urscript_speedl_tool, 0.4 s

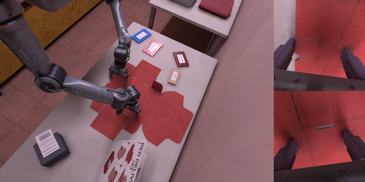R 37 917 375, 0 100 0, -85 0 52, 94. L -44 915 581, -9 97 -22, 87 -3 -49, 94. Base. Camera 1732, 8 87 48, 100 -9 0

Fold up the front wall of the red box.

speedl(in_tool([0.000, 0.000, 0.000, 0.00, 0.00, 0.00]), a=5) # right
rq_move(0) # right
speedl(in_tool([-0.024, 0.014, -0.056, 0.01, -0.02, 0.20]), a=5) # left
rq_move(1) # left
set_base([0.000, 0.000, 0.000])
